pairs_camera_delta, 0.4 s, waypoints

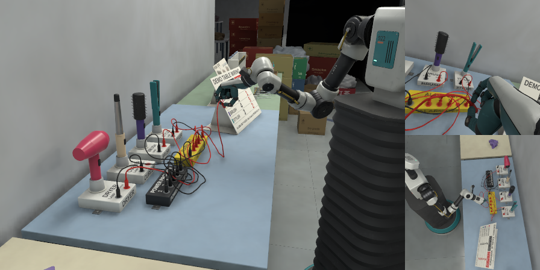R 82 -119 1416, -32 91 28, -75 -42 51, 2, tips 18 34 107, 20 57 108, 7 45 62, -10 43 56, -22 42 51. Base. Camera 1379, 0 -94 -34

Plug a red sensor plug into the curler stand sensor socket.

position x=+2 y=-1 z=+0 rotation rx=+0.0 ry=+0.0 rz=+0.0 grip=-2 thumb thumb_x=+1 thumb_y=+7 thumb_z=-3 index index_x=+1 index_y=-7 index_z=-4 middle middle_x=+0 middle_y=+0 middle_z=+0 ring ring_x=+0 ring_y=+0 ring_z=+0 little little_x=+0 little_y=+0 little_z=+0 | base forward=+31 left=-20 turn_left=+5.4
